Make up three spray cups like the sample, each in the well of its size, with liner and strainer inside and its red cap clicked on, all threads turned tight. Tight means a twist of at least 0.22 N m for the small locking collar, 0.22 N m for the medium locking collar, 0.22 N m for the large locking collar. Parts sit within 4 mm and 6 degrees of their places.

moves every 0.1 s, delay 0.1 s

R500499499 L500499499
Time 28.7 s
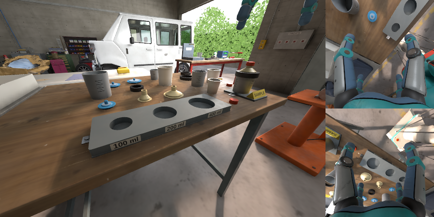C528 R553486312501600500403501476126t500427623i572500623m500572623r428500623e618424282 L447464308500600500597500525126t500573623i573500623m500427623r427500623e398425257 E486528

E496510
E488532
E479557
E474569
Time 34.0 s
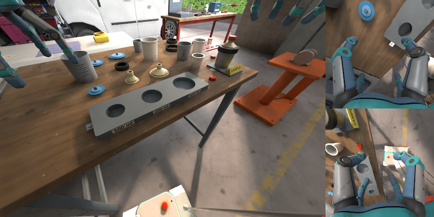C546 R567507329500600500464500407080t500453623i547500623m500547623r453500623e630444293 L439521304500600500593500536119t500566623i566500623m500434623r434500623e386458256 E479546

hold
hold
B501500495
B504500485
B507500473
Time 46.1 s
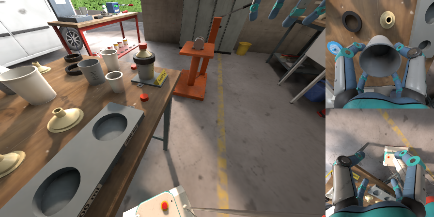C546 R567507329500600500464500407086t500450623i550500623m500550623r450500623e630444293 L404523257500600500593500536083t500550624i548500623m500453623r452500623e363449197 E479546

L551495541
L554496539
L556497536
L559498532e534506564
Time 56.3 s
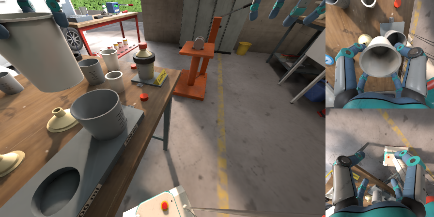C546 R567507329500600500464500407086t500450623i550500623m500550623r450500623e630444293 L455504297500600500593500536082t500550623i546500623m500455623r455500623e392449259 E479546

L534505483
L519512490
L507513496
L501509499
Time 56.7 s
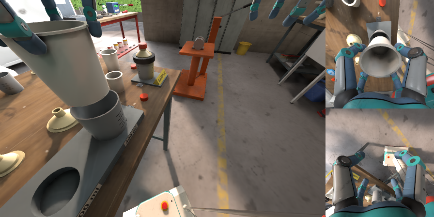C546 R567507329500600500464500407086t500450623i550500623m500550623r450500623e630444293 L467507291500600500593500536082t500550623i546500623m500455623r455500623e400449265 E479546

L500504499
hold
hold
L500499500
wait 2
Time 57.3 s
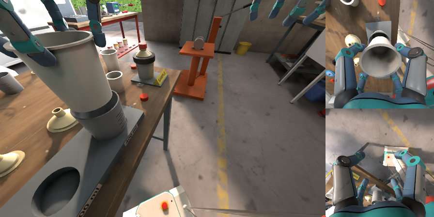C546 R567507329500600500464500407086t500450623i550500623m500550623r450500623e630444293 L467509291500600500593500536082t500550623i546500623m500455623r455500623e400451265 E479546

hold
L500502501
L500506503501500500500
L500512503
L501518501
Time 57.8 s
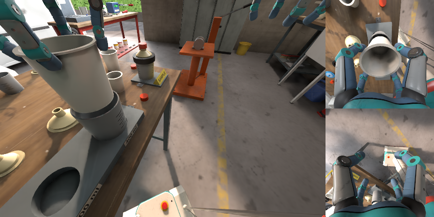C546 R567507329500600500464500407086t500450623i550500623m500550623r450500623e630444293 L467511292500600500593500536082t500550623i546500623m500455623r455500623e400451265 E479546

L501530499
L500538499
L500537499
L500529499
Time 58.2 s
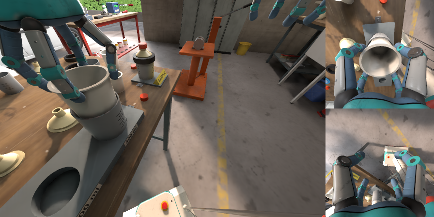C546 R567507329500600500464500407086t500450623i550500623m500550623r450500623e630444293 L467525292500600500593500536082t500550623i546500623m500455623r455500623e401459266 E479546

L500518499
L500510499
hold
L501500499
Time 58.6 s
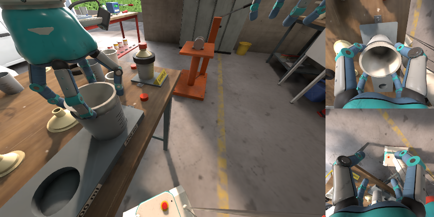C546 R567507329500600500464500407086t500450623i550500623m500550623r450500623e630444293 L467532292500600500593500536082t500550623i545500623m500455623r455500623e401464267 E479546

hold
hold
L500500499t500498500i495500500m500505499r505500500
L500502499t500499500i498500500m500502500r502500500
L500502499t500501500i501500500m500499500r499500500
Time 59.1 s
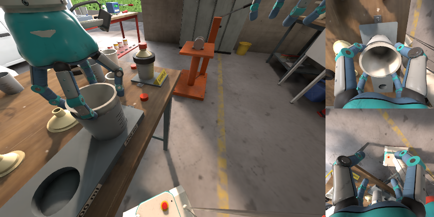C546 R567507329500600500464500407086t500450623i550500623m500550623r450500623e630444293 L467533292500600500593500536082t500550623i546500623m500455623r455500623e401465267 E479546

L500502500t500502500i502500500m500498500r498500500
Lt500504500i503500500m500497500r497500500
L500499499t500505500i504500500m500496500r496500500
L500495499t500507500i512500500m500488500r487500500
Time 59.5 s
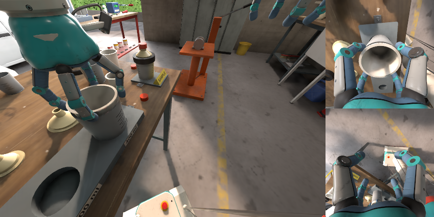C546 R567507329500600500464500407086t500450623i550500623m500550623r450500623e630444293 L467534292500600500593500536087t500553623i548500623m500452623r453500622e401465267 E479546

L500489499t500504500i510500500r486500500
L500481499i506500500m500493500r491500500
L500476499r498500500
L500477500
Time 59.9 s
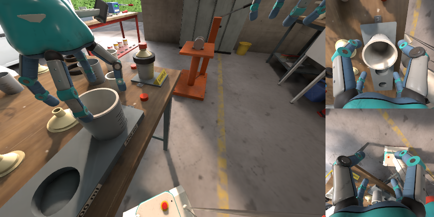C546 R567507329500600500464500407086t500450623i550500623m500550623r450500623e630444293 L467528292500600500593500536102t500558623i558500623m500442623r441500623e401463267 E479546

L500483500r502500500
L500490499
hold
hold
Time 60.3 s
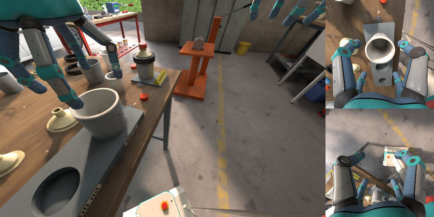C546 R567507329500600500464500407086t500450623i550500623m500550623r450500623e630444293 L467523292500600500593500536102t500558623i558500623m500442623r442500623e401459266 E479546

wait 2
L493500500t500496500i495500500m500504500r505500500
L483501501t500488500i488500500m500512500r513500500
L471502502i488500500r513500500
L462503503t500492500i488500500m500512500r513500500
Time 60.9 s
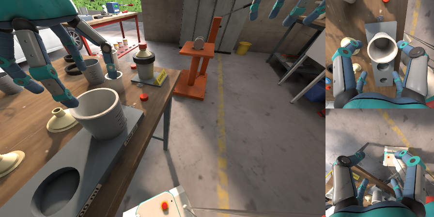C546 R567507329499600500464500407086t500450623i550500623m500550623r450500623e630444293 L464523292500600500593500536094t500553623i553500623m500446623r447500623e398459265 E479546

L452504503t500496500i488500500m500512500r512500500e469497475
L444505504t500496500i488500500m500512500r512500500
L441505504t500495500i488500500m500512500r512500500
L441505504t500490500i488500500m500512500r511500500
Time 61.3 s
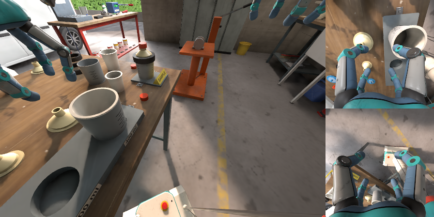C546 R567507329500600500464500407086t500450623i550500623m500550623r450500623e630444293 L444525294500600500593500536071t500545623i539500623m500460623r462500623e385458254 E479546

L441505504t500488500i495500500m500505500r505500500
L441505505t500488500i495500500m500506500r504500500
L441505505t500498499i496500499m500505499r504500499
L440505505t500497499i490500498m500510498r509500498
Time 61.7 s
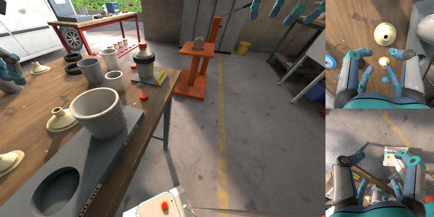C546 R567507329499600500464500407086t500450623i550500623m500550623r450500623e630444293 L418528296500600500593500536049t500532623i530500623m500470623r471500623e374459241 E479546

L441505504t500499500i499500500m500501500r500500501
L442506504t500495500i496500499m500504499r503500500
L442507505t500499501i503500501m500497501r497500501
L441508505t500499500i499500500m500501500r502500500e497503494
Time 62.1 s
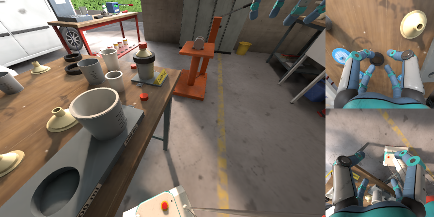C546 R567507329499600500464500407086t500450623i550500623m500550623r450500623e630444293 L393531298500600500593500536041t500529623i525500622m500475623r475500623e369460232 E479546

L441509504t500499501i503500501m500497501r498500501
L443510504t500498500
L448512504r498500500
L455513504
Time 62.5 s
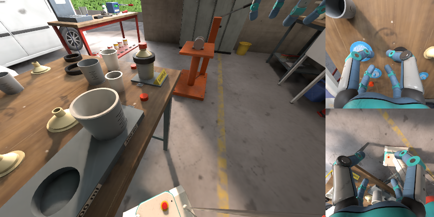C546 R567507329499600500464500407086t500450623i550500623m500550623r450500623e630444293 L367535300500600500593500536040t500528623i526500623m500474623r474500623e368463230 E479546

L467515503
L479516501
L490512500
L498507500
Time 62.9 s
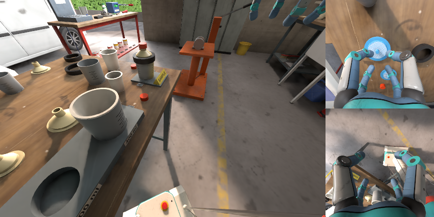C546 R567507329500600500464500407086t500450623i550500623m500550623r450500623e630444293 L352542301501600500593500536040t500527623i527500623m500473623r473500623e370469234 E479546

L500503499
hold
hold
hold
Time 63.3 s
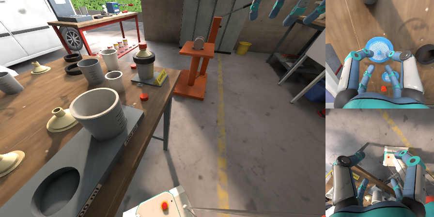C546 R567507329500600500464500407086t500450623i550500623m500550623r450500623e630444293 L352545301500600500593500536040t500527623i527500623m500473623r473500623e370471235 E479546

L500511499t500492500i492500500m500509500r508500500
L499523499t500488500i488500500m500512500r512500500
L499526499t500488500i488500500m500513500r512500500
L499519499t500488500i487500500m500512500r512500500
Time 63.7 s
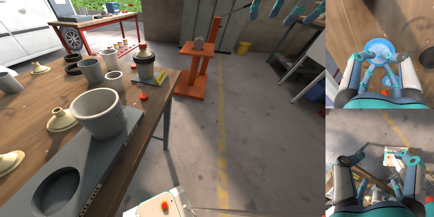C546 R567507329500600500464500407086t500450623i550500623m500550623r450500623e630444293 L351551301500600500593500536024t500518623i520500624m500481624r480500623e371474236 E479546

L501511499t500497499i495500498m500506498r505500498
Lt500493497i490500495m500511495r510500495
L500500500t500499499i498500499m500502499r501500499
Lt500495499i495500499m500506498r505500499
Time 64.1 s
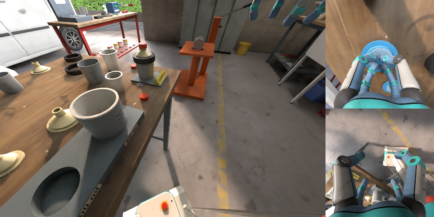C546 R567507329500600500464500407086t500450623i550500623m500550623r450500623e630444293 L351556301500600500593500536009t500511622i511500622m500489622r489500622e372477237 E479546

Lt500493497i490500496m500511495r509500496
Lt500491496i487500494m500514493r513500494
L500498499t500491495i488500493
L501494499
L503489499
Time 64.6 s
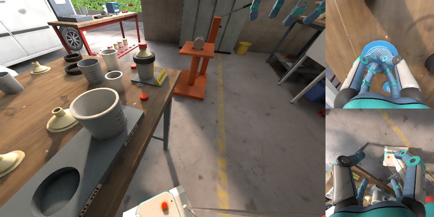C546 R567507329500600500464500407086t500450623i550500623m500550623r450500623e630444293 L351556301500600500593500536007t500510623i510500622m500490623r489500622e373477237 E479546

L510484498
L520480497
L533478496
L542478496
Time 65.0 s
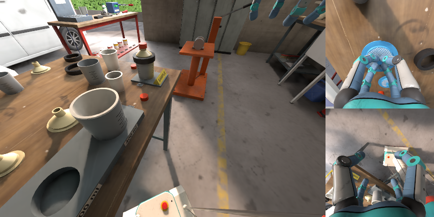C546 R567507329500600500464500407086t500450623i550500623m500550623r450500623e630444293 L357549301500600500593500536007t500510623i510500622m500490623r490500622e370473234 E479546

L551478494
L557478494
L560479494
L561481494e503487507
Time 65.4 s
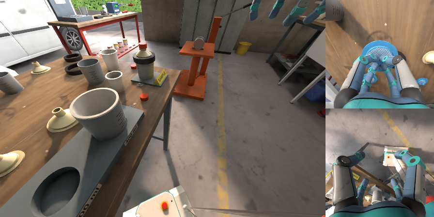C546 R567507329500600500464500407086t500450623i550500623m500550623r450500623e630444293 L379540299499600500593500536007t500510623i510500622m500490623r490500622e368466231 E479546

L561482494e505489512
L560482494e508492515
L561482493e510493518
L562483493
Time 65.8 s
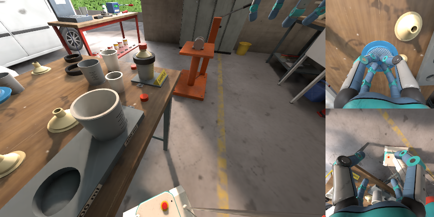C546 R567508329500600500464500407086t500450623i550500623m500550623r450500623e630444293 L405533297499600500593500536007t500510623i510500622m500490623r490500622e370462235 E479546

L561484494
L561484494
L561485494
L561486494
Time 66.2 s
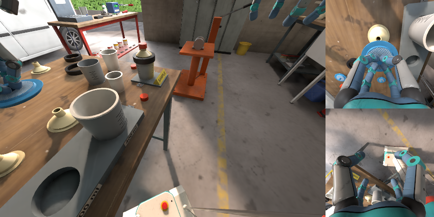C546 R567507329500600500464500407086t500450623i550500623m500550623r450500623e630444293 L431527294499600500593500536007t500510623i510500622m500490623r490500622e377459246 E479546

L562488493
L560491493e538495533
L553496494
L542501496
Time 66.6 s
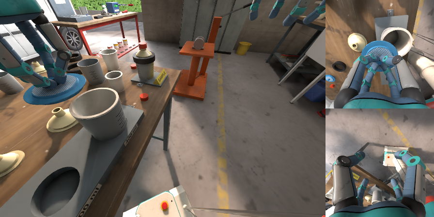C546 R567507329500600500464500407086t500450623i550500623m500550623r450500623e630444293 L457522292500600500593500536007t500510623i510500622m500490623r490500622e391457260 E479546

L526507497
L512511498
L503509499
L501504499
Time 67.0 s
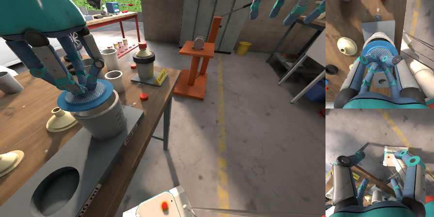C546 R567507329500600500464500407086t500450623i550500623m500550623r450500623e630444293 L467526291500600500593500536007t500510623i510500622m500490623r490500622e401459266 E479546

L500501500
hold
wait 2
L500499500
L500500501
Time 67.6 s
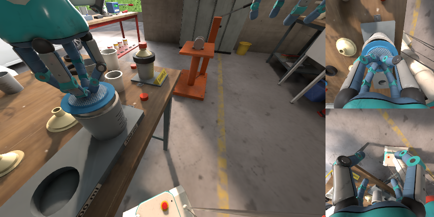C546 R567507329500600500464500407086t500450623i550500623m500550623r450500623e630444293 L467527291500600500593500536007t500510623i510500622m500490623r490500622e401460267 E479546

L500500502
L501501503
L501502502
L500503501
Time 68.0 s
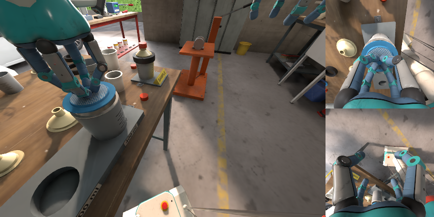C546 R567507329500600500464500407086t500450623i550500623m500550623r450500623e630444293 L467527292500600500593500536007t500510623i510500622m500490623r490500622e401461267 E479546

L500503499
L500504499
L500504499
L500504499
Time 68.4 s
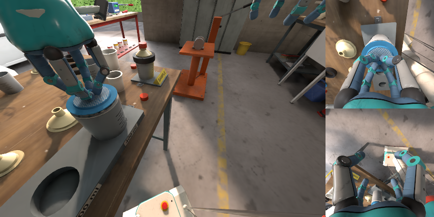C546 R567507329500600500464500407086t500450623i550500623m500550623r450500623e630444293 L467529292500600500593500536007t500510623i510500622m500490623r490500622e401462267 E479546

L501504499
L501504499
L500499499i489500494r512500493
hold
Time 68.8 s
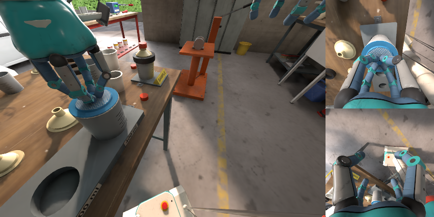C546 R567507329500600500464500407086t500450623i550500623m500550623r450500623e630444293 L467531293500600501593500536007t500510623i510500622m500490623r490500622e402463267 E479546

hold
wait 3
L501498500t500493496i491500495m500511494r510500495
Lt500497499i496500498m500505498r504500498
Lt500501500i501500500m500499500r499500500
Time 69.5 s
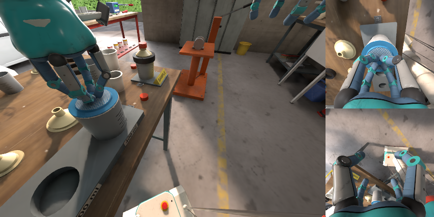C546 R567507329500600500464500407086t500450623i550500623m500550623r450500623e630444293 L467531292500600500593500536007t500510623i510500622m500490623r490500622e402463267 E479546

L500497499t500502500i502500500m500498500r498500500
L500494499t500503500i503500500m500497500r497500500
L499491500t500504500i504500500m500496500r496500500
L494484501t500510500i510500500m500489500r490500500
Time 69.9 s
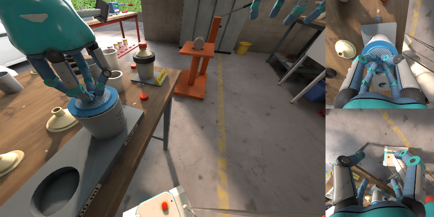C546 R567507329500600500464500407086t500450623i550500623m500550623r450500623e630444293 L467529292500600500593500536013t500513623i513500622m500487623r487500622e402462267 E479546

L486480502t500518500i518500501m500482500r482500501
L468486507i516500501m500483500
L451495511t500510500i512500500
L442505513i506500500
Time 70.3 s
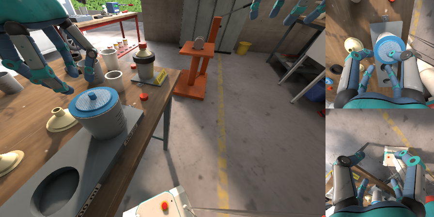C546 R567507329499600500464500407086t500450623i550500623m500550623r450500623e630444293 L457524295500600500593500536045t500530623i528500623m500471623r471500623e396458264 E479546

L444513512m500498500r497500500
L452521510
L462526508
L476528505
